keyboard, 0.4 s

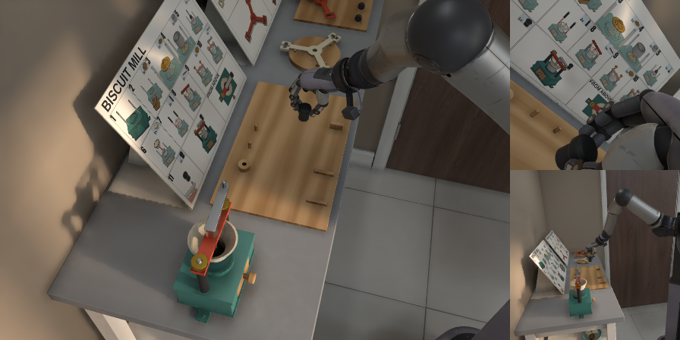R 97 737 731, -15 98 9, -86 -17 49, 20, tips 13 21 104, 20 54 105, 5 54 105, -9 36 47. Base. Camera 893, 0 79 61, 100 1 0

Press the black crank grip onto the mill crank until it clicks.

> a52 r38 s71 q11 x15
